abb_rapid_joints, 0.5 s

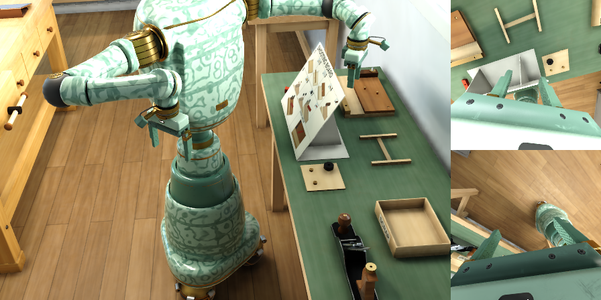R joints 111 86 -99 128 -124 117 -96, 329 -380 298, -1 0 -100, -99 -15 1, 110. L joints 87 49 -73 95 131 -127 106, 496 283 297, 0 0 -100, 28 -96 0, 55. Torso joints 390. Base. Camera 1286 -1091 1157, -58 56 -59, 72 70 -4
T_ROB_R: MoveAbsJ [111.0,86.0,-99.2,128.1,-123.8,117.4,-95.9], vmax, fine, tool0;
T_ROB_R: g_MoveTo 110.0;
T_ROB_L: MoveAbsJ [87.1,49.2,-72.8,95.0,131.1,-127.4,105.9], vmax, fine, tool0;
T_ROB_L: g_MoveTo 55.4;
Set_torso [389.6];
Set_base [0.0,0.0,0.0];

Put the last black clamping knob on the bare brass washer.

T_ROB_R: MoveAbsJ [111.1,86.0,-99.2,128.2,-123.7,117.3,-95.9], vmax, fine, tool0;
T_ROB_L: MoveAbsJ [92.1,35.7,-83.8,96.0,127.2,-116.2,143.8], vmax, fine, tool0;
Set_base [-0.1,-0.1,0.0];
